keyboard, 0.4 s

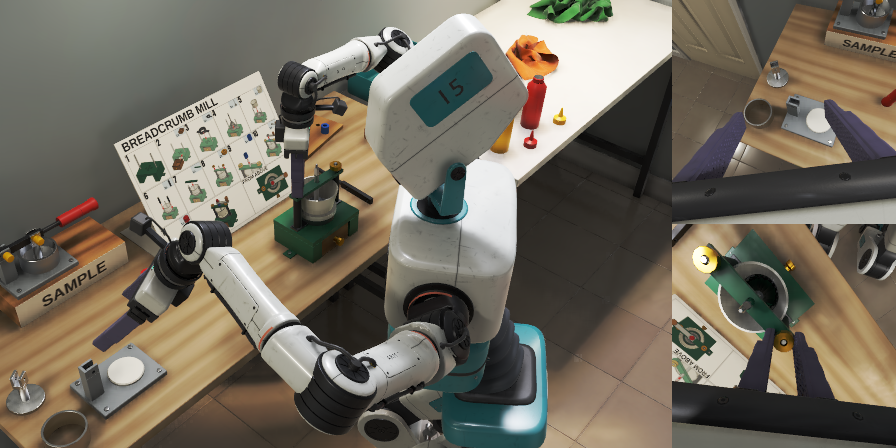R -59 1057 1397, -1 100 0, -2 0 -100, 24. L -335 978 934, -63 76 14, 22 0 98, 102. Base. Camera 1231, 1 64 77, 100 -2 0

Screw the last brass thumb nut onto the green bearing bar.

R> f1 e34 x4
